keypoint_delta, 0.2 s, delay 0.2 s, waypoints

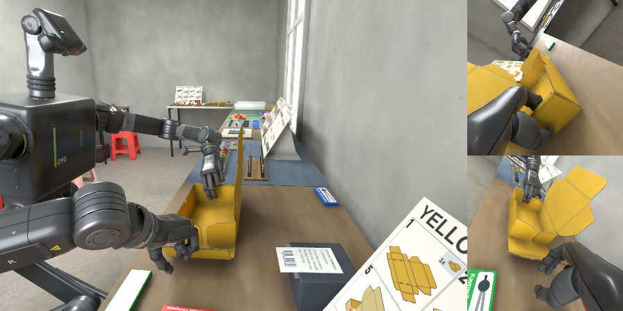R -113 350 462, 11 98 18, 54 -21 81, 23, tips 15 27 124, 23 64 125, 6 67 125, -10 40 66, -22 39 59. L -66 384 848, 25 94 -23, 12 21 97, 10, tips 15 -34 123, 23 -58 124, 6 -59 124, -10 -44 56, -22 -42 51. Base. Camera 421, 0 28 96, 100 0 0

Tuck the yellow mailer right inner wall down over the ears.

R505479545500501493504499501t499499500i500504500r500499499l500500500 L501504502497500493498501502t501497500i500501500m500501500r500500500l500500500 B500500500
